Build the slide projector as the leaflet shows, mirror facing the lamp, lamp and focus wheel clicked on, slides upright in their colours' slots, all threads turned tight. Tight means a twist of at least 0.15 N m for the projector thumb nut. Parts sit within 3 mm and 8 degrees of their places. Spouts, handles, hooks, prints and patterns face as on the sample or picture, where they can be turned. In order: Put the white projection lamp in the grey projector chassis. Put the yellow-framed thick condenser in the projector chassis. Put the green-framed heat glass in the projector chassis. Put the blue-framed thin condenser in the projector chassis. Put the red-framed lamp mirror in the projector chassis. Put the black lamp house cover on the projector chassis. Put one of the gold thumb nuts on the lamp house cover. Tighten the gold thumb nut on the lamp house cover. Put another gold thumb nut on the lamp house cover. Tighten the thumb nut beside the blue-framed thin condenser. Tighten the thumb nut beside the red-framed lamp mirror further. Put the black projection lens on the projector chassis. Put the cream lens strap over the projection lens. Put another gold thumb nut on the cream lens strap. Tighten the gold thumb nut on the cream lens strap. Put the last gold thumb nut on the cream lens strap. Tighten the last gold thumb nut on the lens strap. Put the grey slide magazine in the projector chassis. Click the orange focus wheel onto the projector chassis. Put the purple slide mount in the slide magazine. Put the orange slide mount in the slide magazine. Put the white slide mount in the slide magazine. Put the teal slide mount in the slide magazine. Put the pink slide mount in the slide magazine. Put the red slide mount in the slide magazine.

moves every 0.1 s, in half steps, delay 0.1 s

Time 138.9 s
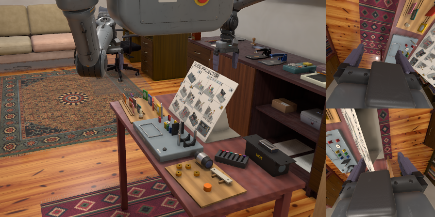C524 R575615631500600500593500538094e617517578 L441610607500600500593500538094e440578519

hold
R500496500 L500496500
R500484500e500482500 L500484500e500482500
R500466500e500464500 L500466500e500464500
R500454503e500456500 L501454501e500456500
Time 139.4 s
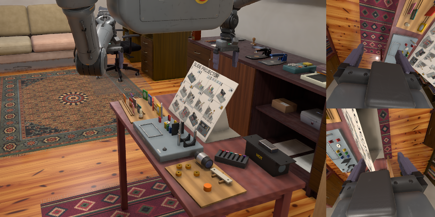C524 R575610630500600500593500538094e617513578 L441606607500600500593500538094e440574519

R500448500e501456499 L500448500e500458503
R501452499e501458499 L500452500e500458503
R500458500e500460500 L500458500e500458500
R500460500e499458501 L500458500e500458500
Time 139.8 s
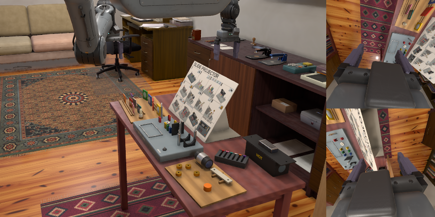C524 R575600630500600500593500538094e617504578 L441595607500600500593500538094e440564519

R499460501e499458501 L500460500e500460500
R499462501e500460500 L500462500e500460500
R500470500e499464501 L500472500e500462497
R501486499e499476501 L500486500e500474497
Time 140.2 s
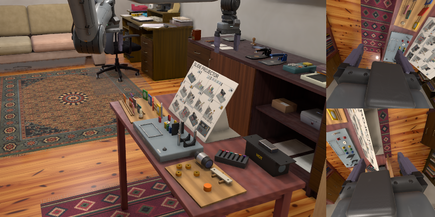C524 R575592631500600500593500538094e617495578 L441587607500600500593500538094e440556519

hold
hold
R500498500
hold
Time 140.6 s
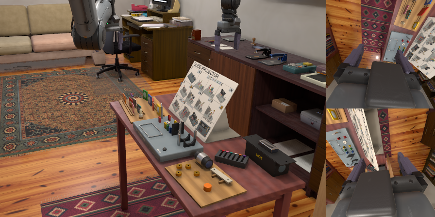C524 R575592630500600500593500538094e617494578 L441587607500600500593500538094e440554519

hold
L497504497
L494514491
L490530479500500503500
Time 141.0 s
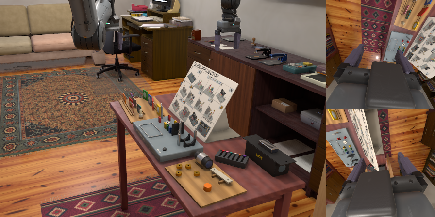C524 R575591631500600500593500538094e617494578 L441588606500600500593500538094e440555519

L485546467
L479562453501500504500
L476574439500500506500e496532431
L476582425500502506500
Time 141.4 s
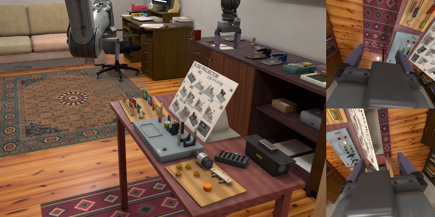C524 R575591631500600500593500538094e617494578 L437599598497600500592503538094e438559511

L479586414501504504500
L482588402501504504500
L488586391500506503500
L493580383500508503500
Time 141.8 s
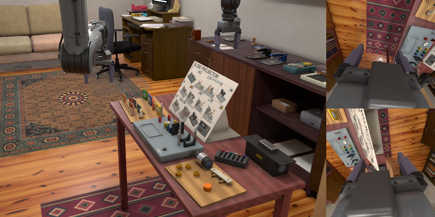C524 R575591631500600500593500538094e617494578 L432618578494600501593506536094e436566490

L500572378500510500500
L507562377499510499500
L515550381499510499500e493488397
L519540388499512496500e489482407
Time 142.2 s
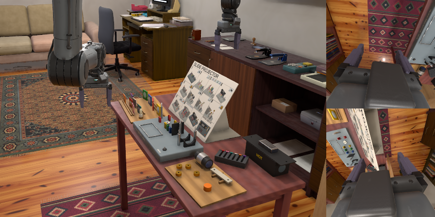C524 R575591630500600500593500538094e617494578 L433633551494600501596506528094e436567464

L517528395500512494500e493478414
L522520408499510493500e496476425
L520514424497508494500
L517508443499506496500
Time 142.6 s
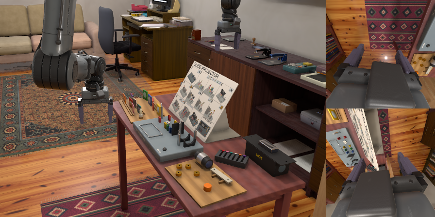C524 R575591630500600500593500538094e617494578 L438639529498600501598502520094e433562445

L511506460499504496500
L507502479
L503500494
hold
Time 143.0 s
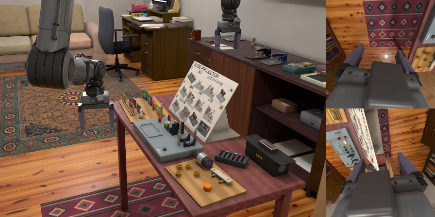C524 R575591631500600500593500538094e617494578 L440640522500600500598500518094e433559437

hold
hold
B500500499
B502502495
B504505488
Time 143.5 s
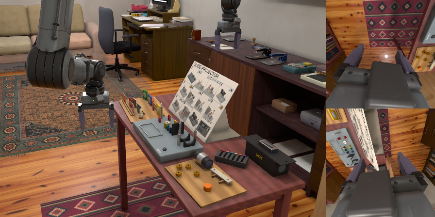C524 R575591630500600500593500538094e617494578 L440640522500600500598500518094e433559437

L499500501 B507507481
B510510473
B512513466
B514515459
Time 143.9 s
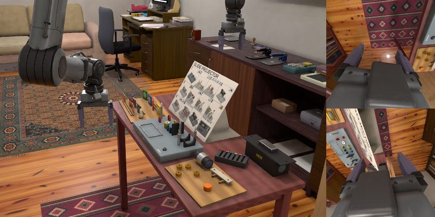C524 R580591627500600500595500531094e618494573 L438640528500600500599500511094e426559443

B517517453
B520519447
B522521442
B523523437
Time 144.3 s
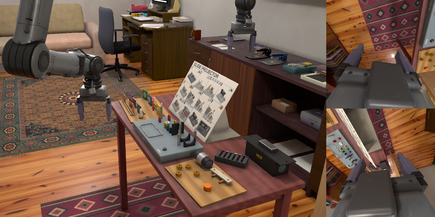C524 R591591617500600500599500514094e619494556 L434640544500600500600500493094e407559464

B525524432
B526526428
B528527425
B529528422
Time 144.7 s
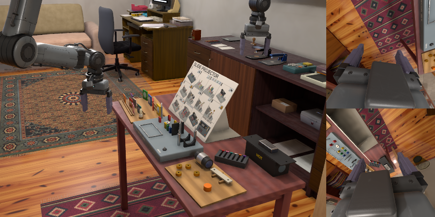C524 R603591601500600500600500492094e617494536 L433640564500600500596500472094e389559492

B530528419
B531528418
B531529417
B531529418
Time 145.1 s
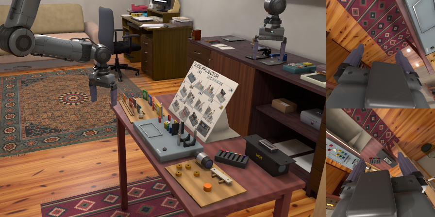C524 R611591584500600500596500471094e611494519 L437640585500600500588500452094e380559519

B530529418
B530529419
B529528421
B528526425
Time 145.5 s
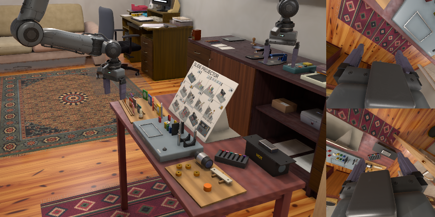C524 R615591562500600500585500448094e599494499 L447640606500600500573500431094e375559557

B527525428
B526525431
B524523436
B521521441
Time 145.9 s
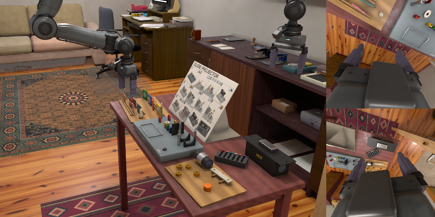C524 R613591541500600500570500429094e581494482 L461640625500600500554500416094e381559598

B519519446
B517518452
B515516459
B513513465
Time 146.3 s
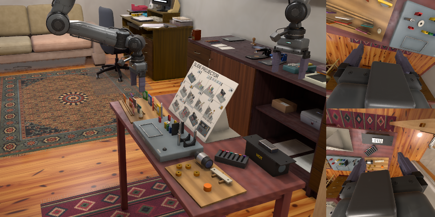C524 R610591529500600500560500420094e571494476 L471640633500600500542500409094e387559616

B510510472
B507507479
B504505487
B502502494
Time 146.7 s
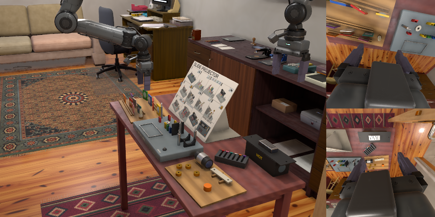C524 R608591523500600500553500415094e564494472 L477640637500600500535500406094e392559628

hold
hold
hold
hold
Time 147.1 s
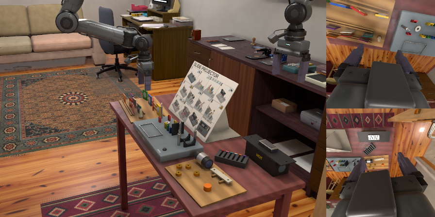C524 R608591522500600500553500415094e563494472 L478640637500600500534500406094e393559629

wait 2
E513501
E538503
E571505
E603508
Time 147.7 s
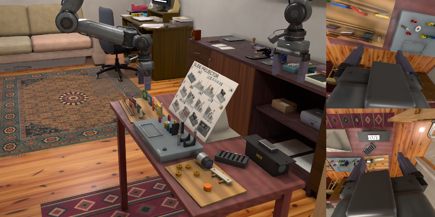C524 R608591522500600500553500415094e563494472 L478640637500600500534500406094e393559629

E626510
E637510
E633510
E616509
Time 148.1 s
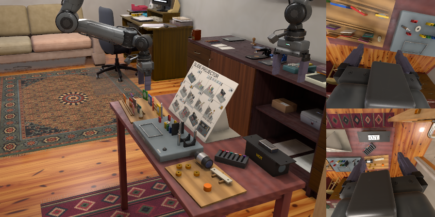C524 R608591522500600500553500415094e563494472 L478640637500600500534500406094e393559629

E587507
E551504
hold
hold
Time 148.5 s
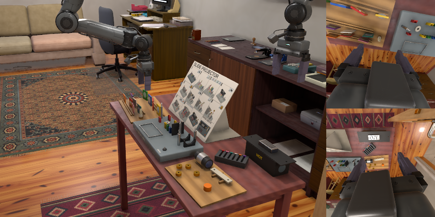C524 R608591522500600500553500415094e563494472 L478640637500600500534500406094e393559629

hold
hold
hold
hold
L498490499500500500460
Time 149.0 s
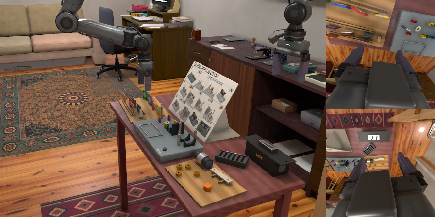C524 R608591522500600500553500415094e563494472 L478640637500600500534500406094e393559629

L496486500500500500460
L494506500500500500460
L490534498
L487562499500500500460
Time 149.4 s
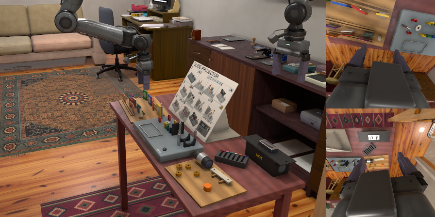C524 R608591522500600500553500415094e563494472 L477642637500600500534500406064e392558631

L486580498500500500465
L486586498
L488582497
L492562499
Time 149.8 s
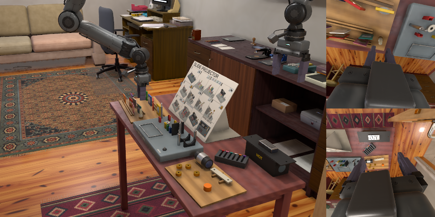C524 R608591522500600500553500415094e563494472 L474658636500600500534500406029e395559638

L496540498
L498520499
hold
hold
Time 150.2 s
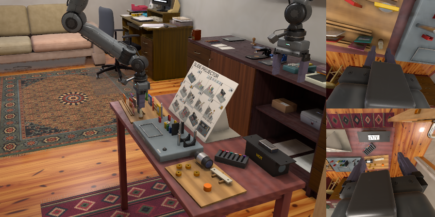C524 R608591522500600500553500415094e563494472 L473666636500600500534500406029e398560639

hold
L500510500
L500522500
L501530498
L499534497
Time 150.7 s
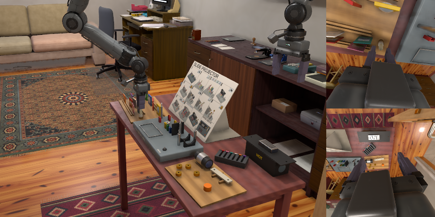C524 R608591522500600500553500415094e563494472 L473669636500600500534500406029e401561639

L500536500
L500536500
L501532498
L500526500
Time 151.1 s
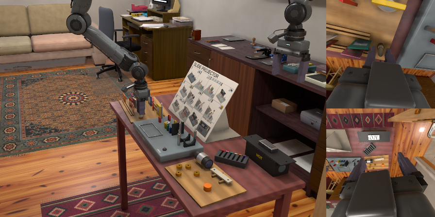C524 R608591522500600500553500415094e563494472 L473676636500600500534500406029e404562639

L499514502
hold
hold
L500500500500500500471
L500500500
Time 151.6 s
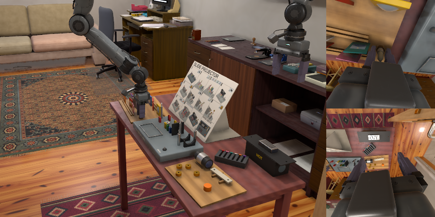C524 R608591522500600500553500415094e563494472 L473679636500600500534500406029e406563639

hold
hold
hold
hold
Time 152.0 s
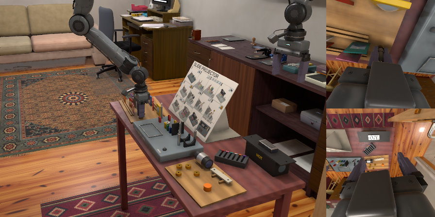C524 R608591522500600500553500415094e563494472 L473679636500600500534500406016e407563639

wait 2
L500480500
L501458498
L507434494
L514416486
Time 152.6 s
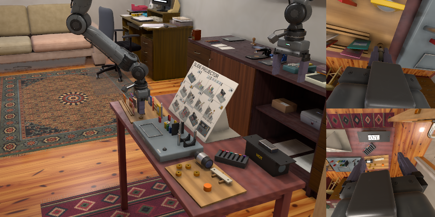C524 R608591522500600500553500415094e563494472 L473673636500600500534500406016e404562639

L529414471
L545422458
L561438443
L570454436
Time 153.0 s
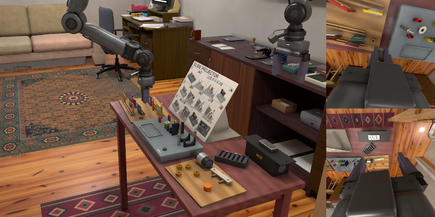C524 R608591522500600500553500415094e563494472 L483654627500600500534500406016e401562636

L571470432
L574482431
L571504432
L565526438
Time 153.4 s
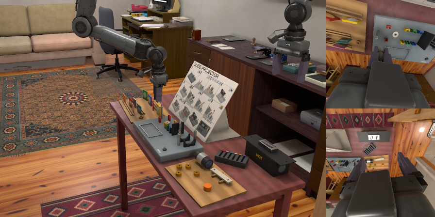C524 R608591522500600500553500415094e563494472 L499650612500600500534500406016e416566633

L547552455
L531570472
L514564488
L503544497
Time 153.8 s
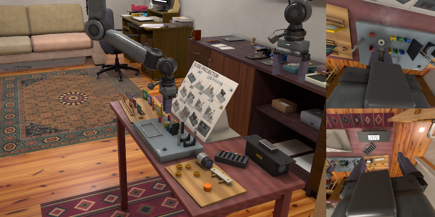C524 R608591522500600500553500415094e563494472 L506662605499600500534501406016e427567630

L497524501
hold
L500500500
hold
L500502500501500498500
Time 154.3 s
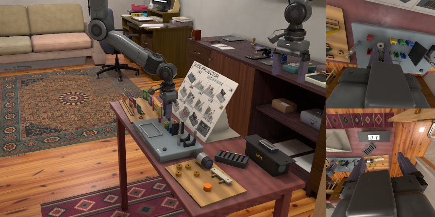C524 R608591522500600500553500415094e563494472 L506666605500600500534500406016e430567629

L502512501504500491500e499500519
L502522501507500483500e496498526
L499520502507500483500
L498516499505500487500
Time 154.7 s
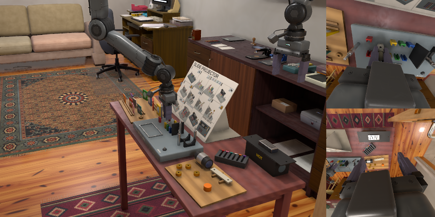C524 R608591522500600500553500415094e563494472 L507669605507600503534501406016e430567632

L498508499
L496504498
L496502498495500507500
L500504500494500515500
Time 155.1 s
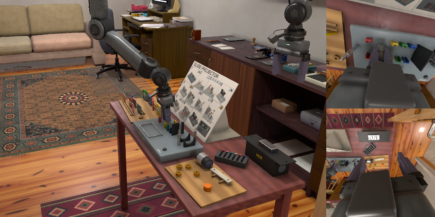C524 R608591522500600500553500415094e563494472 L506671605512599505534501406016e430567633

L502508501493500517500
L502508501494500515500
L502504501496500509500
hold
